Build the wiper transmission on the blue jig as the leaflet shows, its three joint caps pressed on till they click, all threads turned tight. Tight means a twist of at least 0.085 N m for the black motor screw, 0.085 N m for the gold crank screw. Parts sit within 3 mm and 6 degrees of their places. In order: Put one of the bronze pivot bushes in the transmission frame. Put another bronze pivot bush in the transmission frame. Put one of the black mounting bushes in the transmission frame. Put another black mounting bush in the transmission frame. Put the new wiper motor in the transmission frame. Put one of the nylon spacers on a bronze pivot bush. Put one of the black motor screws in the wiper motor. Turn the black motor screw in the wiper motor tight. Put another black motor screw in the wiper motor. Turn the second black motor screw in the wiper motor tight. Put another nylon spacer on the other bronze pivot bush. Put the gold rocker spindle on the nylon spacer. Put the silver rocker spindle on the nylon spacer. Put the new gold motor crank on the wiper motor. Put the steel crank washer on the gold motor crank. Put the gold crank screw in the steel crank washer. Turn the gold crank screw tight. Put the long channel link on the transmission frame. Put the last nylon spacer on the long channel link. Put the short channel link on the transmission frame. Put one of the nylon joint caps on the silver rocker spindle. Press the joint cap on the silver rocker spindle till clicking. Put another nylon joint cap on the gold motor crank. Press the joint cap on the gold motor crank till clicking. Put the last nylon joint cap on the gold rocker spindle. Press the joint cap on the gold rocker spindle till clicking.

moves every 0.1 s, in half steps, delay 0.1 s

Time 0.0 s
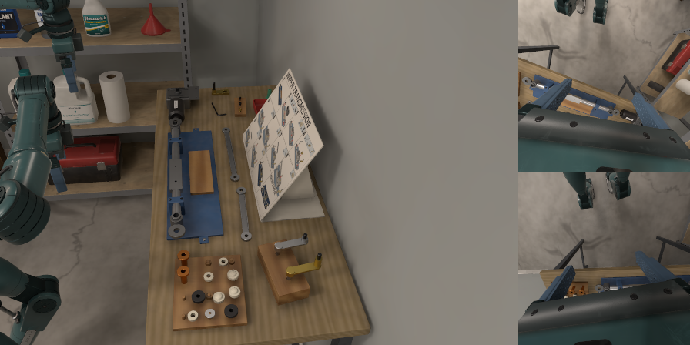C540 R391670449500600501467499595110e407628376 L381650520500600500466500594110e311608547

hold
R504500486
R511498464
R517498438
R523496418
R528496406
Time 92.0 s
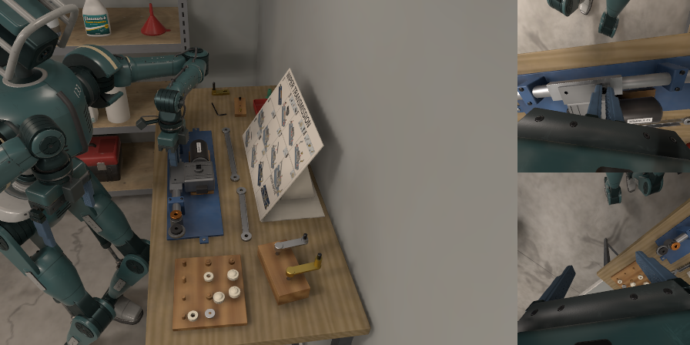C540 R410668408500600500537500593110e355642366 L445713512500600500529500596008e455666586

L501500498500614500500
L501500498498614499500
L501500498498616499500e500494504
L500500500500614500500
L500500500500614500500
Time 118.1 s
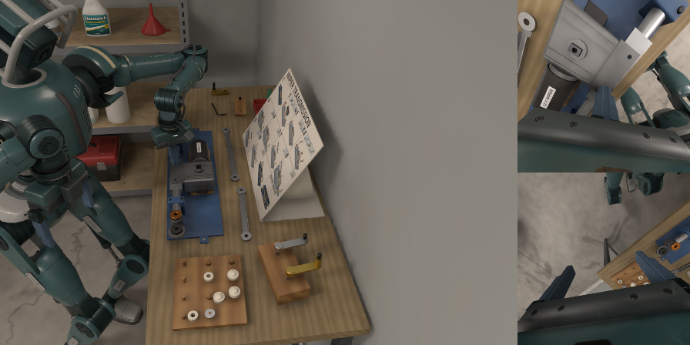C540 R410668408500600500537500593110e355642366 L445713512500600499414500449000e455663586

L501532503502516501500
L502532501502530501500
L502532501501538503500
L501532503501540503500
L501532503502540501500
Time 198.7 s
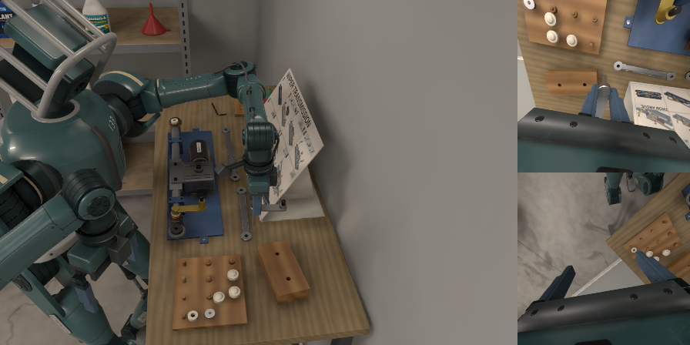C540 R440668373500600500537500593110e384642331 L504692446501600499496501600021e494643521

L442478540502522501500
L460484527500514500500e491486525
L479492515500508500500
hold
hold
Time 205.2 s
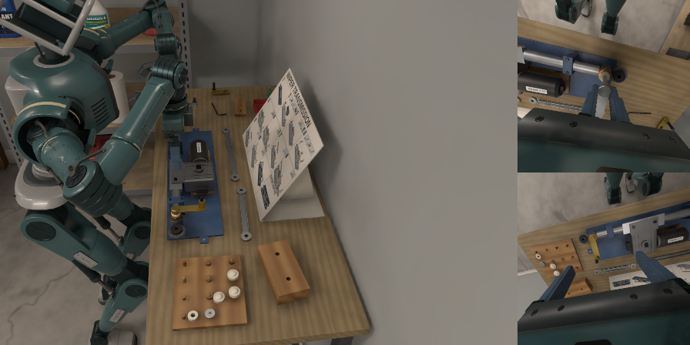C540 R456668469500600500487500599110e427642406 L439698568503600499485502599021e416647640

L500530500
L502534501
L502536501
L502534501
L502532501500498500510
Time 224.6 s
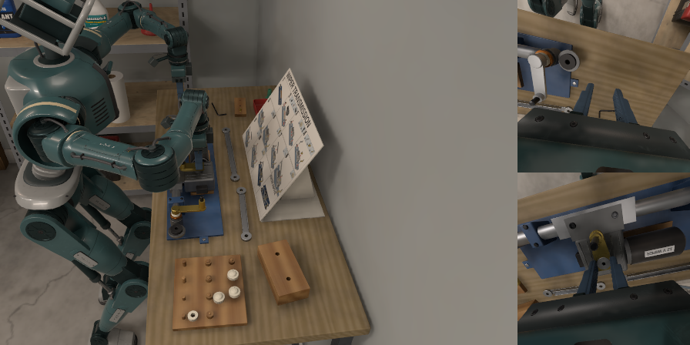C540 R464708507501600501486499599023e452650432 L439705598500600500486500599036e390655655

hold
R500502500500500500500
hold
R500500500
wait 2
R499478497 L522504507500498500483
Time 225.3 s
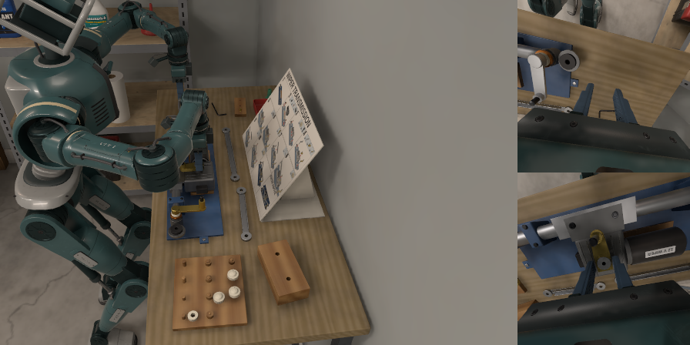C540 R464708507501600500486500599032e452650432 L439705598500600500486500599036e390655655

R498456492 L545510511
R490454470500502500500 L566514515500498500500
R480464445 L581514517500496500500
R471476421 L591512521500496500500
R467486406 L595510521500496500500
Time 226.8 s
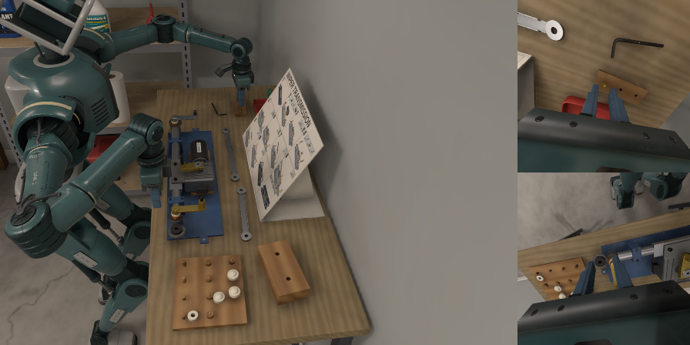C540 R443694452501600501486500599032e402656392 L492720611499600501477499597019e422659636

R500500500499502502500
R502500501
hold
L500502500
L502514501
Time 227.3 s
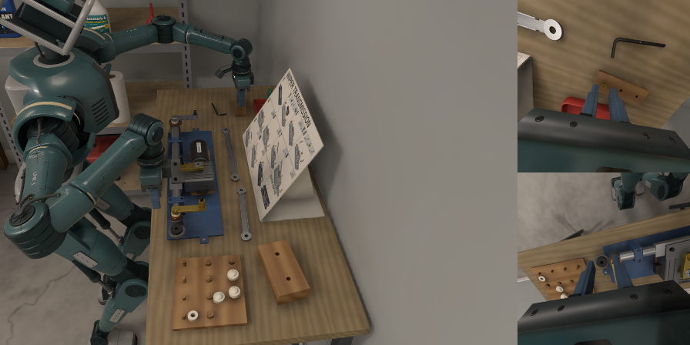C540 R443694452500600500487500599032e402656392 L492720611499600501477499597019e421660636

L503526502
L502528501
L500524500
hold
L500504500
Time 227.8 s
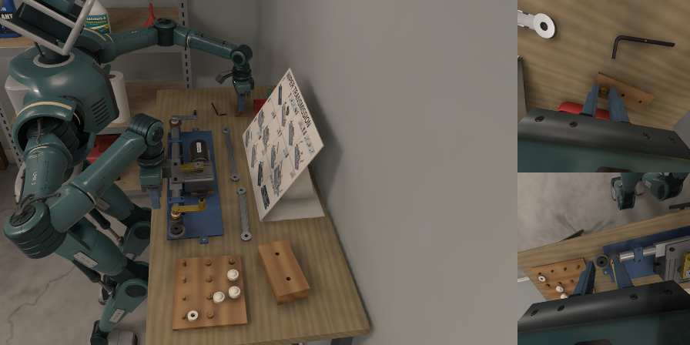C540 R443694452500600500487500599032e402656392 L492726612499600501477499597019e422662636

hold
L500500500498500499481
hold
L500500500500500500500
hold
hold
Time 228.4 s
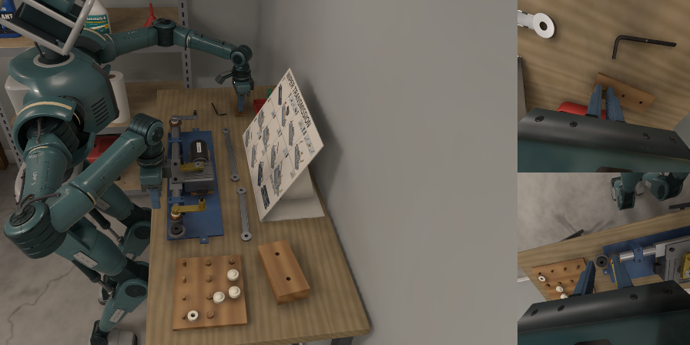C540 R443694452500600500487500599032e402656392 L492726612500600500477500597009e422662636

hold
L500480500
L499460497
L496446483500498500500
Re499500502 L489446465e502472497
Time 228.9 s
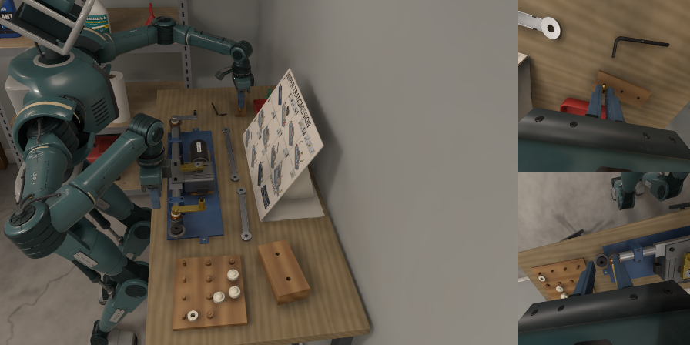C540 R443694452500600500487500599032e402656392 L492721611500600500477500597008e421661636

L481452436500498500500e507470493
L474460413500498500500
L472468400499498502500
L472474398499496502500
L471480395
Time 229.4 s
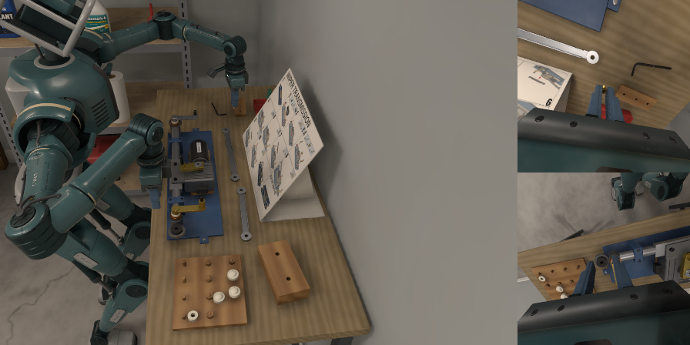C540 R443694452500600500487500599032e402657392 L486709590500600500474500597008e424655634

L471482395
L471482395500498500500
L471482395e533484450
L470484397500498500500e534484446
L470486397e533486440
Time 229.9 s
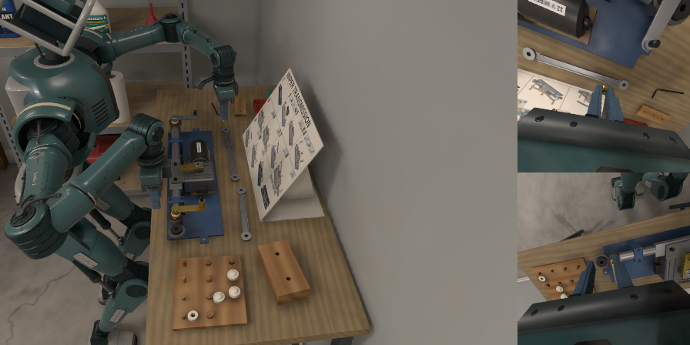C540 R443694452500600500487500599032e402656392 L479704561500600500472500596008e433652622

L471486395499498502500e531490435
L474484394e529486426
L473484396498498499500
L471486395498498499500
L471486395500498500500
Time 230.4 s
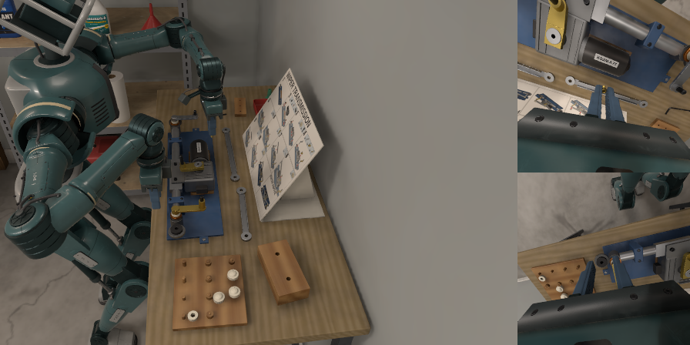C540 R443694452500600500487500599032e402656392 L471700532500600500470500596008e441648604

L473490396500498500500
L475498407498496499500
L479506424
L488516450
L494524475500498500500
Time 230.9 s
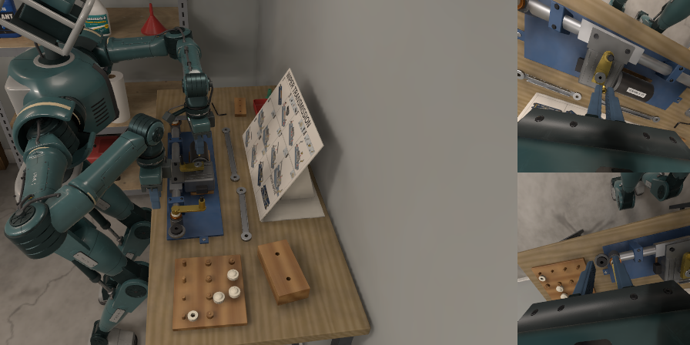C540 R443694452500600500487500599032e402656392 L464699507500600500468500595008e444647581

L497518493
L498508499
hold
hold
L502506501
L501510503e500498504
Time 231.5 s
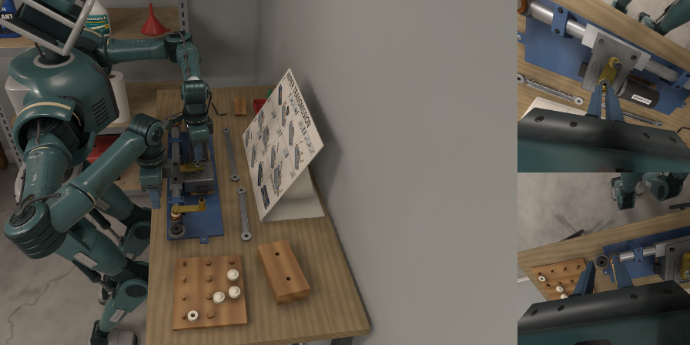C540 R443694452500600500487500599032e402656392 L464702506500600500467500594008e445649578

L501514503
L502512501
L500508500501500498500
hold
hold
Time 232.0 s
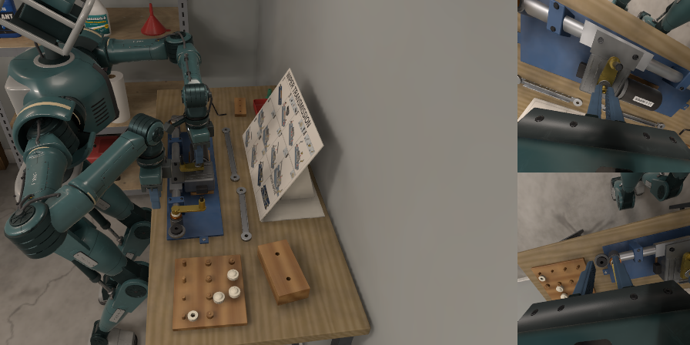C540 R443694452500600500487500599032e402656392 L464705506500600500467500594008e445650579

hold
L501502498500512500500
L501504498500522500500
L501504498500526500500
L500504500500524500500
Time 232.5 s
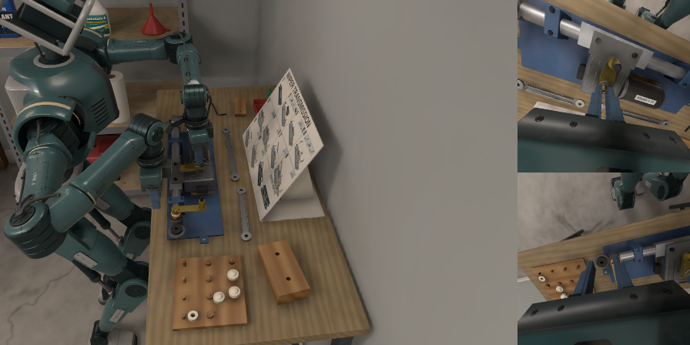C540 R443694452500600500487500599032e402656392 L464705506500600500475500597008e445650579

L500504500499520502500
L500504500499514502500
L500502500500508500500
hold
hold
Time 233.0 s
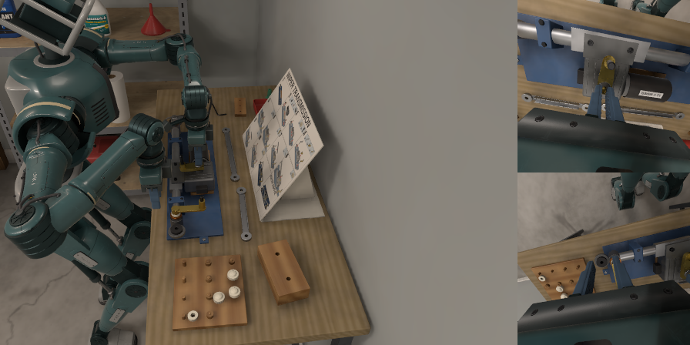C540 R443694452500600500487500599032e402656392 L464706506500600500491500600008e445651579

L500502500500546500500
L500504500500592500500e501504498
L500504500500608500500
L500504500498608499500
L500502500500610500500e500502500
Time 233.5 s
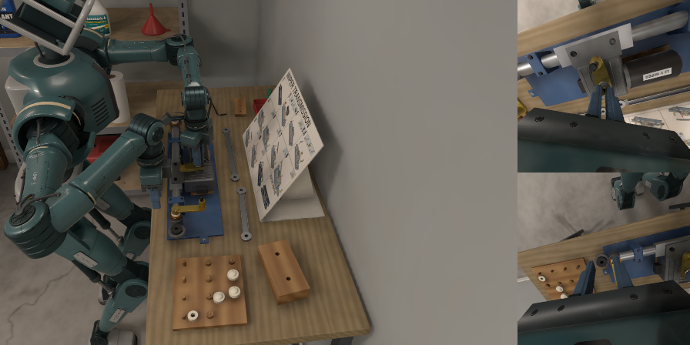C540 R443694452500600500487500599032e402656392 L464707506500600499544500590008e445652579

L500502500500610500500
L500502500500610500500
L502502501500610500500
L501502503501610498500e501502498
L501502503501610498500
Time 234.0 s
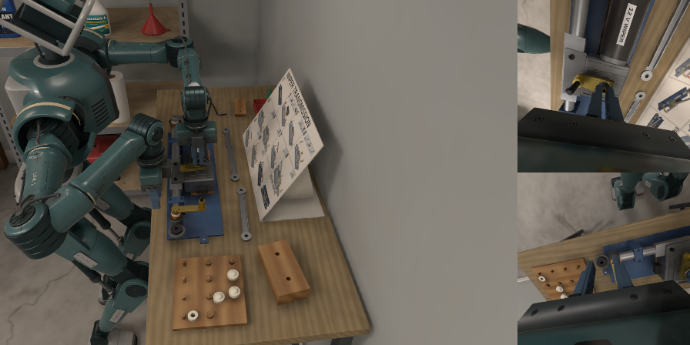C540 R443694452500600500487500599032e402656392 L464707505499600499600501509008e445654579

L502502501500610500500
L503502502500610500500e500502500
L503502502500610500500
L503502502501610498500
L503502502499610497500e500498500
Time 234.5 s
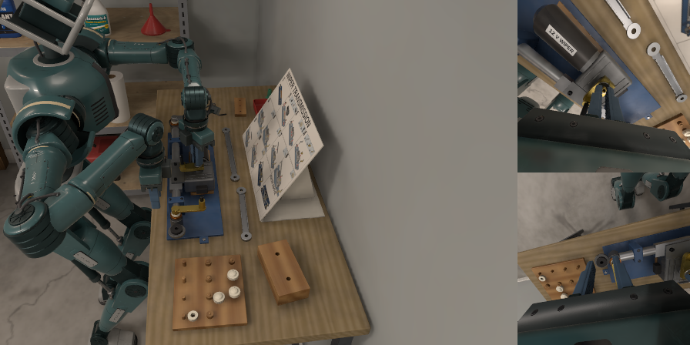C540 R443694452500600500487500599032e402655392 L463707506499600499558500419008e445655579

L504502500498610499500
L504502500500610500500
L504504500500610500500
L504504500498612499500e501500498
L506504499498606499500
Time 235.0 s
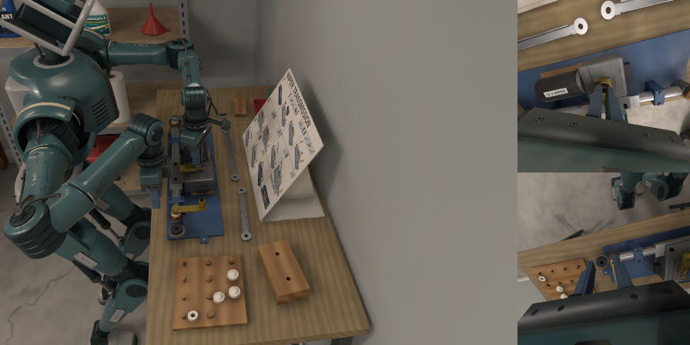C540 R443694452500600500487500599032e402656392 L463707506498600500460499408008e445656579

L506504499498586499500
L506502499498564499500
L504502498498534499500
hold
hold
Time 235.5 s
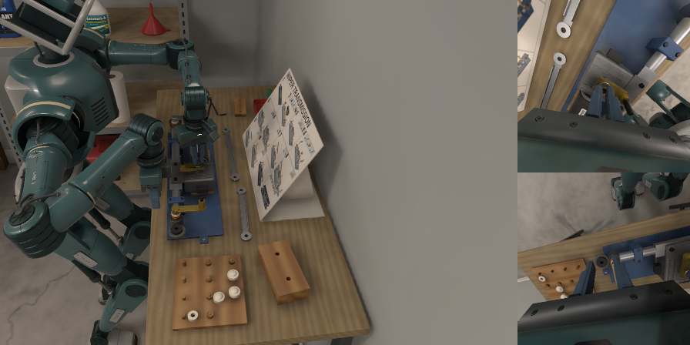C540 R443694452500600500487500599032e402656392 L463707506499600500410499455008e445656579

L504502498498500499510
L504502498498500499509
hold
hold
L500500500500492500500
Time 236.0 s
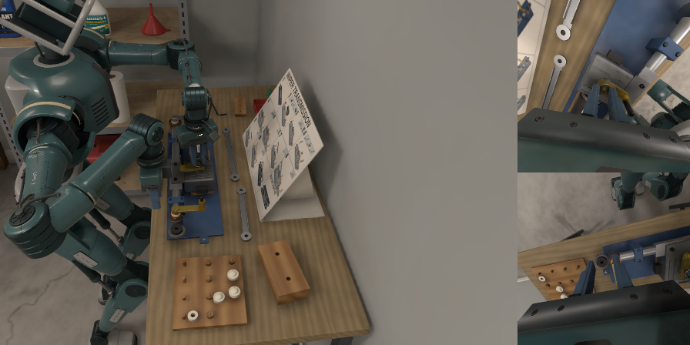C540 R444694452500600500487500599032e402656392 L464707506499600500410499456017e445656579

L500500500500452500500e500494500
L499498497500410500500
L499498497501390498500
L498500499500386500500e500498500
L500500500500388500500
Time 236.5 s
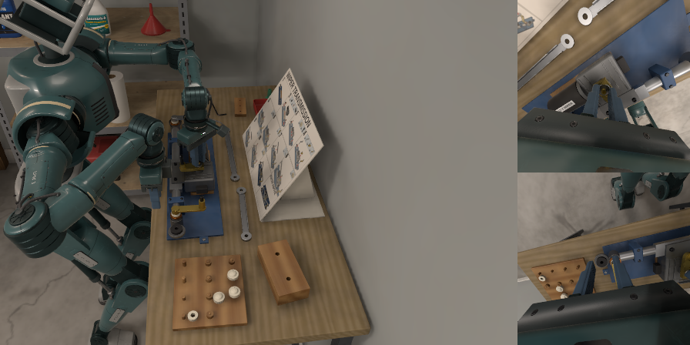C540 R443694452500600500487500599032e402655392 L464707506500600500447500415017e445655579

L502500501500388500500
L500500500500386500500e500496500
L500500500500386500500
L500500500500386500500
L500500500500386500500e499494502
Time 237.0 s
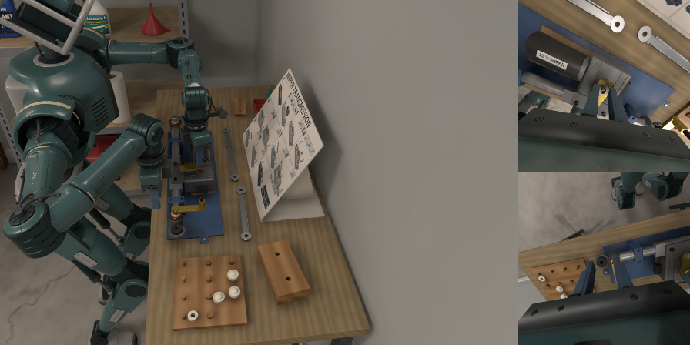C540 R443694452500600500487500599032e402655392 L464707506500600499548500412017e445655579

L500500500500386500500
L500498500502386501500
L500500500502386501500
L500502500500386500500e500492500
L500500500500386500500
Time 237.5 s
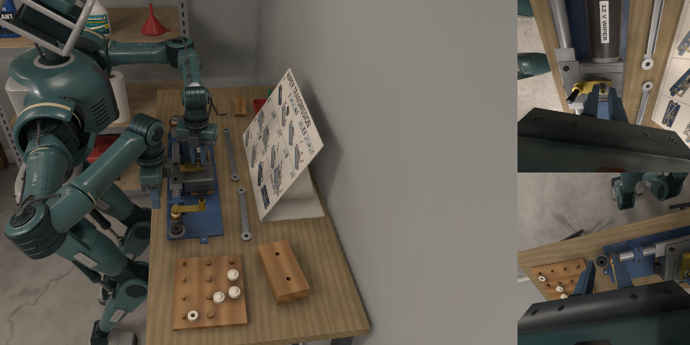C540 R443694452500600500487500599032e402656392 L464707506499600500600501500017e445654579

L500500500500386500500
L500500500500388500500
L500500500500386500500e499490502
L500500500500386500500
L500500500500386500500
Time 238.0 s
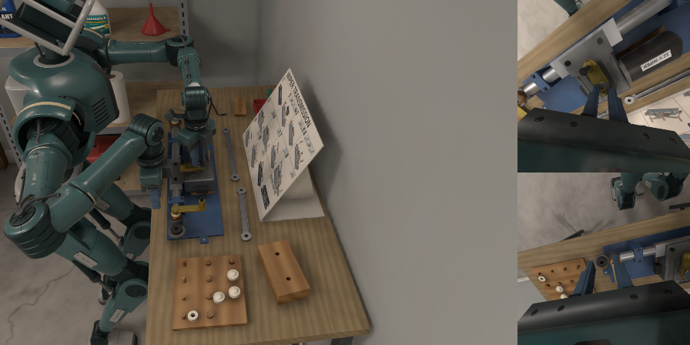C540 R443694452500600500487500599032e402656392 L464707506499600499548501587017e445652579

L500500500500386500500
L500500500500386500500
L500500500500386500500e499488497
L500500500500388500500
L500500500500386500500
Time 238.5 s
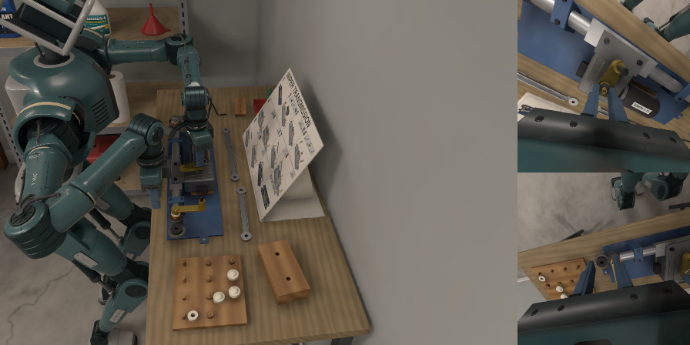C540 R443694452500600500487500599032e402656392 L464707506500600499447500585017e445651579

L500500500500390500500
L500500500500410500500
L500500500500434500483e499492497
L500500500500464500500
hold
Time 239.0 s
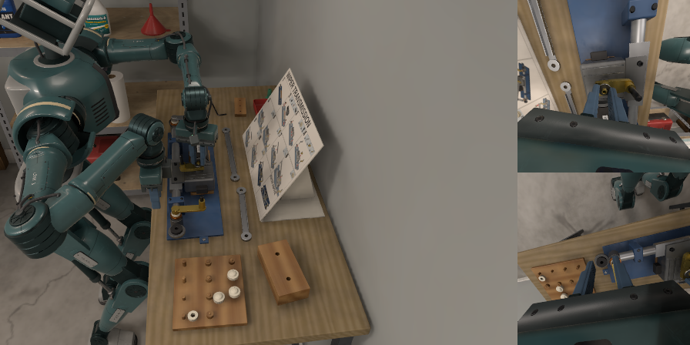C540 R443694452500600500487500599032e402656392 L464707506500600499401500513013e445649579

hold
L503500499500508500500
L503500499500548500500
L503500499500592500500
L503500499498612499500e501502498
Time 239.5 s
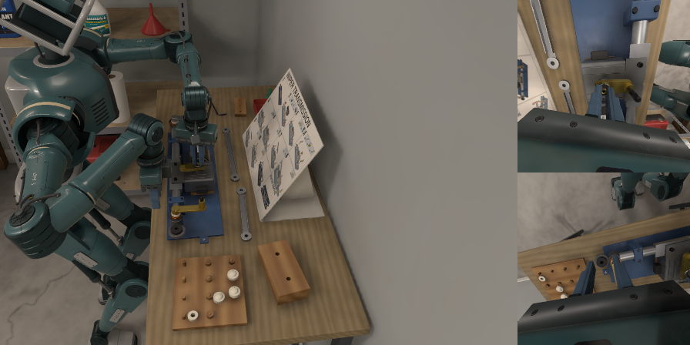C540 R443694452500600500487500599032e402656392 L464707506499600500401499513009e445649579

L503500499498616499500
L503500499500616500500
L503500499500616500500
L503500499498616499500e501506503
L503500499498616499500
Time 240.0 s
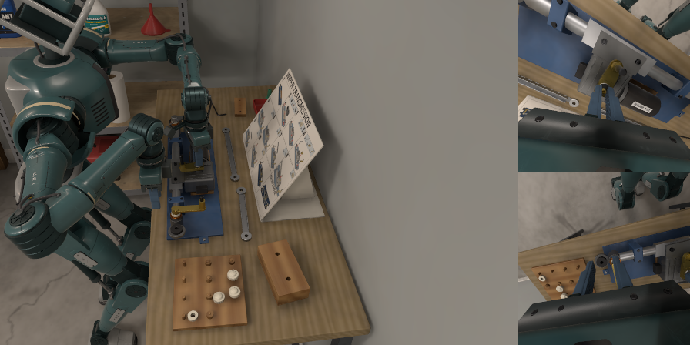C540 R443694452500600500487500599032e402656392 L464707506499600500470500595009e445652579

L503500499500616500500
L503500499500616500500e500502500
L503500499498616499500
L503500499498616499500
L503500499500616500500
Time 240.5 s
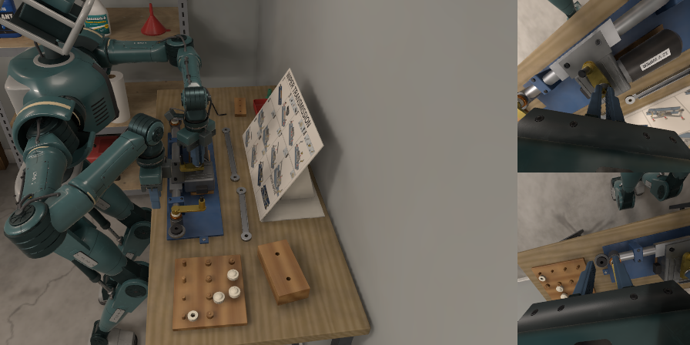C540 R443694452500600500487500599032e402656392 L464707506499600500561501580009e445653579

L503500499500616500500e500500496
L503500499500616500500
L503500499498616499500
L503500499498616499500e501502498
L503500499500616500500
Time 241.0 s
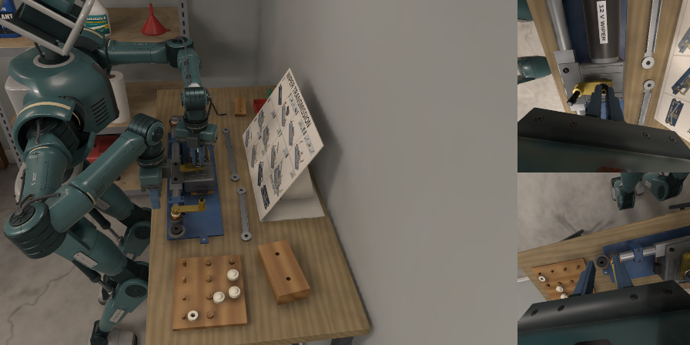C540 R443694452500600500487500599032e402656392 L464707506499600500597501475009e445654579

L503500499500616500500
L503500499498618499500e501504498
L503500499498618499500
L503500499498616499500
L503500499500616500500e499496502
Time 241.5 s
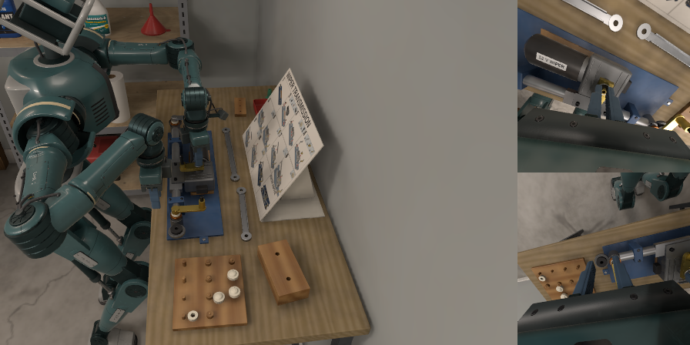C540 R443694452500600500487500599032e402656392 L464707506499600500524500403009e445655579

L503500499500616500500
L501500498498616499500
L503500499498612499500
L503500499500592500500
L503500499500566500500e500498500
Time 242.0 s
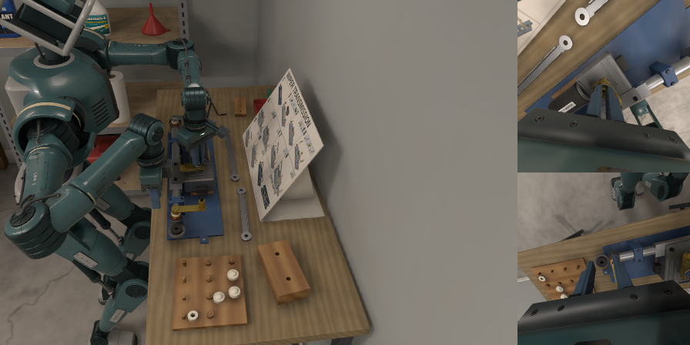C540 R443694452500600500487500599032e402656392 L464707506500600500428499431009e445656579

L503500499498536499500
L503500499498514499500
hold
hold
L503500499500500500510
